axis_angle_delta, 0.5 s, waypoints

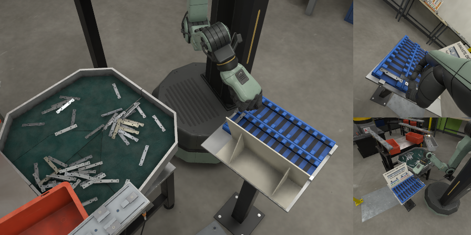R 125 419 128, -2 3 -100, -29 96 3, 0, tips 22 42 129, 25 68 131, 8 55 75, -14 51 68. Base. Camera 620 923 1010, -26 -52 -81, -89 45 -1

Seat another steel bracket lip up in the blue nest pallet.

position: -6.7 1.8 -2.4; rotation: 0.21 0.52 0.83 1.1; thumb: 0.1 0.7 -0.3; index: 0.1 -0.5 -0.3; middle: 0.0 -0.1 0.1; ring: 0.0 -0.1 0.1
base: 0.0 0.0 0.0
